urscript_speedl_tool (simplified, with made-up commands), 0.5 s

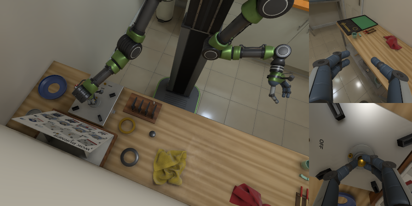R -340 1101 483, -1 100 -1, 8 -1 -100, 9, tips 0 -13 145, 12 12 146, -12 14 146. L 718 880 416, 42 57 -70, -86 0 -52, 50, tips 0 34 145, 12 -33 147, -12 -33 147. Base. Camera 1190, 4 92 39, 100 -4 0

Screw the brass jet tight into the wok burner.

right: speedl(in_tool([0.001, 0.000, -0.001, 0.02, 0.01, 0.70]), a=5)
right: rq_move(255)
right: set_thumb([0.000, 0.000, 0.000])
right: set_index([0.000, 0.000, 0.000])
right: set_middle([0.000, 0.000, 0.000])
left: speedl(in_tool([0.000, 0.001, 0.000, 0.00, 0.00, 0.00]), a=5)
left: rq_move(154)
left: set_thumb([0.000, 0.000, 0.000])
left: set_index([0.000, 0.000, 0.000])
left: set_middle([0.000, 0.000, 0.000])
set_base([0.000, 0.000, 0.000])
